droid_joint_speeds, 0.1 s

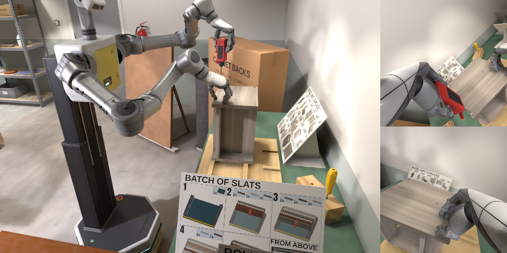R joints 59 43 -46 115 45 -81 80, 684 -70 1076, 4 36 -93, 100 -3 3, 24, tips 15 31 134, 24 70 136, 7 71 135, -11 71 131. L joints 78 50 -39 110 63 -98 54, 678 149 1242, 5 1 -100, -98 20 -5, 35, tips 12 -10 136, 25 -61 136, 6 -63 138, -12 -53 131. Torso joints 860. Base. Camera 807 -1200 1509, -20 87 -45, 98 21 -3

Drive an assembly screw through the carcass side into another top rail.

[0.00, 0.00, 0.00, 0.00, 0.00, 0.00, 0.00, 0.77, 0.000, 0.000, 0.000, 0.000, 0.000, 0.000, 0.000, 0.000, 0.000, 0.000, 0.000, 0.000, 0.03, 0.05, 0.15, -0.15, 0.28, 0.19, -0.58, 0.80, 0.000, 0.000, 0.000, 0.000, 0.000, 0.000, 0.000, 0.000, 0.000, 0.000, 0.000, 0.000, 0.000, 0.000, 0.000, 0.00]
